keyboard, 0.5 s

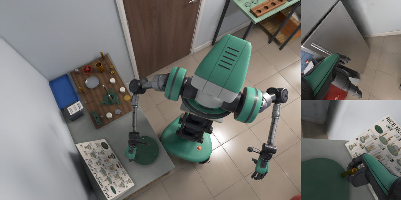R -200 1531 204, 1 100 1, -34 1 -94, 12, tips 15 35 124, 24 60 125, 6 63 125, -10 41 57, -22 41 52. L 614 1489 111, 0 100 1, 18 -1 98, 96, tips 15 12 123, 21 -106 124, 4 -106 125, -13 -107 122, -28 -104 102. Base. Camera 1609, -5 92 39, 100 5 0

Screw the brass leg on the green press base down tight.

R> s1 e56 j1 x12 index 0 1 0 ring 0 3 -2 little 0 1 -1
